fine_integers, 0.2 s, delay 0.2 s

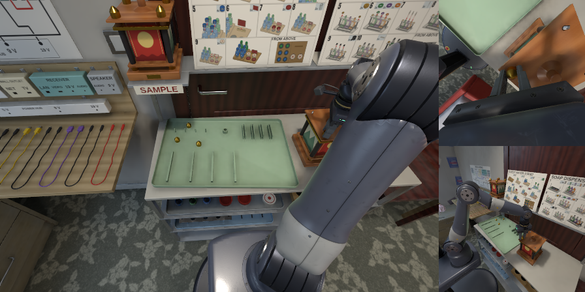R 452 -258 197, 0 0 -100, 91 -41 0, 24. Base. Camera 16 149 691, 62 -4 -78, -6 -100 0
45157,-25790,19719,-26348,-17100,-12,2369,0,0,0

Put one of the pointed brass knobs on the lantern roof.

45181,-26005,19667,-31144,-4048,-39,0,-4,-15,-2
